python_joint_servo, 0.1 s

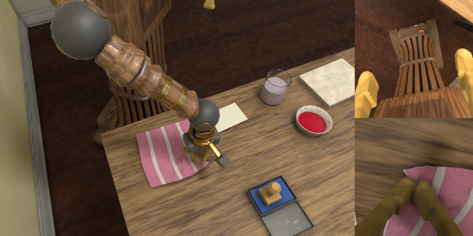R joints 120 47 19 94 115 42 -109, 456 -407 14, 0 0 -100, -74 -67 0, 2. L joints 121 6 85 96 120 86 -93, 361 -50 294, 0 0 -100, 0 -100 0, 100. Torso joints 330. Camera 546 -746 709, -24 52 -82, 92 38 -3
right.servo_j([2.093, 0.819, 0.329, 1.640, 2.001, 0.741, -1.903])
right.gripper.move(0.002)
left.servo_j([2.114, 0.111, 1.487, 1.669, 2.090, 1.508, -1.623])
left.gripper.move(0.100)
torso.move(0.330)

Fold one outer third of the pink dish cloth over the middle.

right.servo_j([2.099, 0.827, 0.324, 1.649, 1.996, 0.735, -1.902])
right.gripper.move(0.005)
left.servo_j([2.114, 0.110, 1.487, 1.668, 2.091, 1.509, -1.623])
